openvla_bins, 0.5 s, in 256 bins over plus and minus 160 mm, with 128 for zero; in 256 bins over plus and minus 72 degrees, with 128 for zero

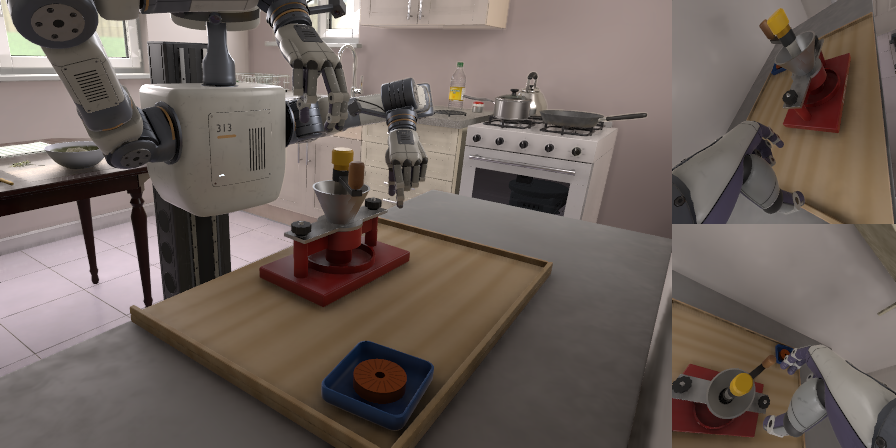R -27 -164 737, -3 94 33, 55 29 -78, 71, tips 15 3 124, 24 90 125, 6 90 125, -10 40 65, -21 39 59. L 126 -59 1002, -3 94 33, -8 -33 94, 48, tips 15 -4 124, 15 -90 125, 6 -44 74, -10 -40 66, -22 -39 60. Base. Camera 1210, 3 -94 -34

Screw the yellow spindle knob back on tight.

93 136 106 129 112 122 190 128 128 128 128 128 128 128 128 128 128 128 128 128 128 128 129 126 128 128 128 128 128 128 128 128 128 128 128 128 128 128 128 128 128 128 128 128 128 128 128
